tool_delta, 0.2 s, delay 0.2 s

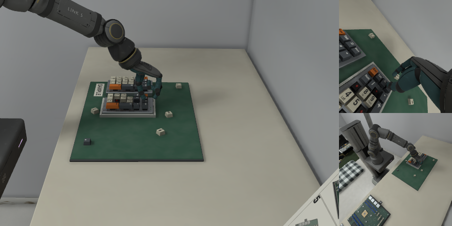R -39 550 1098, 0 100 0, 99 0 14, 11, tips 12 23 105, 13 56 105, 6 37 54. Base. Camera 607, 1 48 88, 100 -3 0

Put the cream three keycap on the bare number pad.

R469547514500501472501t500498500i500500500m499499509 B500500500
